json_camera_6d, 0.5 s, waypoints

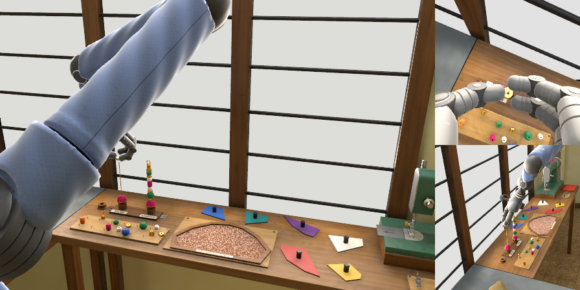R -335 39 1350, 6 69 72, 100 -9 0, 4, tips 0 -15 159, 15 9 159, -15 16 161. Camera 1493, 1 -94 -33
{"arm": {"position": [-0.335, 0.039, 1.350], "rotation": [-0.065, -0.717, 0.694, 0.996, -0.090, 0.000], "gripper": 0.004, "thumb": [0.000, -0.015, 0.159], "index": [0.015, 0.009, 0.159], "middle": [-0.015, 0.016, 0.161]}}

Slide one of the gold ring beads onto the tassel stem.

{"arm": {"position": [-0.336, 0.112, 1.375], "rotation": [-0.053, -0.730, 0.682, 0.998, -0.066, 0.007], "gripper": 0.000, "thumb": [0.000, -0.012, 0.157], "index": [0.015, 0.008, 0.159], "middle": [-0.015, 0.012, 0.159]}}
